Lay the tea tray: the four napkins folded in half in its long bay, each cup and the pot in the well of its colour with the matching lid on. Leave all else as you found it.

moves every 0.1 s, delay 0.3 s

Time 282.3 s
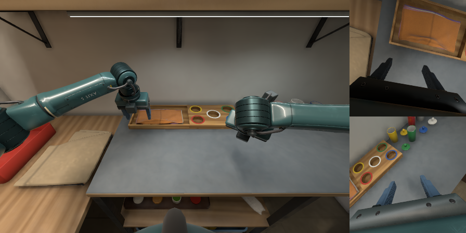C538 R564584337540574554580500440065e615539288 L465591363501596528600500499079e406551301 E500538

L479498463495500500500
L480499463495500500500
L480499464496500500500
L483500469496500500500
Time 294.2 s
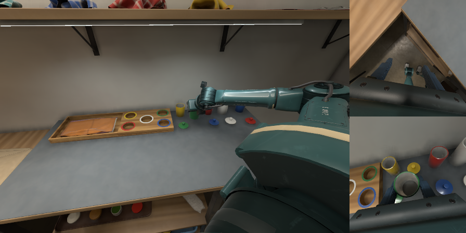C536 R524598402488571570599500517053e596544326 L394589263490599511575500566079e379550185 E458536

R465499495500496500500e479497517
R465500495500496500500e477497517
R466501496500496500500e477498516
R472501497500497500500e481500512
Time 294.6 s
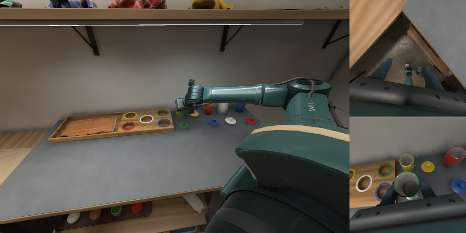C536 R509597399484571569597500522053e587544333 L394590263490599511575500566079e379550185 E458536

R478500497500498500500e484499509
R484500498500498500500e488499507
R488500499e491500504
R494500499e495500502
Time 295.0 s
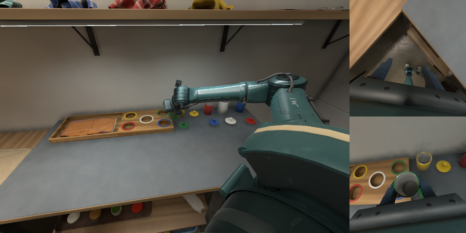C536 R497597397481571568596500527053e578543339 L394589262490599511575500566079e379550185 E458536

R498500499
hold
hold
R497500506
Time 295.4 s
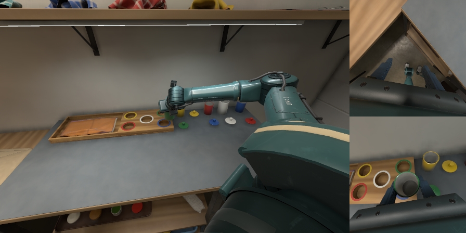C536 R493597397481571568596500528053e576543340 L394590263491599511575500566079e379550185 E458536

R494500513
R491500520
R489500524
R488500526
R487501526
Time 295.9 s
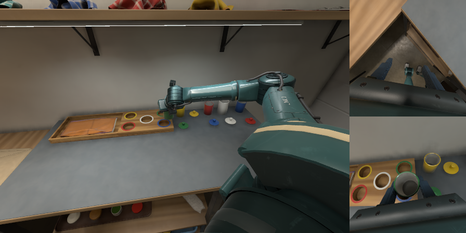C536 R492597401480571568596500528053e572543342 L394590263490599511575500566079e379550185 E458536

R487502527e479499507
R488504525501499500500e478499507
R491506519
R494509512
